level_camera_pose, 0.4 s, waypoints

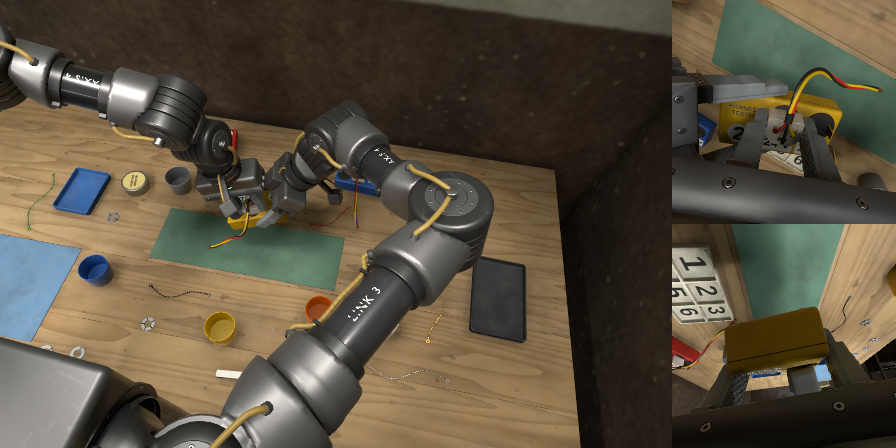R -125 751 489, -58 82 -2, 3 0 -100, 65. L -148 727 475, 23 97 6, -97 23 -4, 32. Base. Camera 898, 2 86 51, 100 -3 0
R469688372442582498503500400065 L463682369523597506403523496032 B500500500

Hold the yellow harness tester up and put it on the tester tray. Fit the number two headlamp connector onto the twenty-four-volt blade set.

R469689372441580497504499400055 L463681368523597507403523496000 B501500500
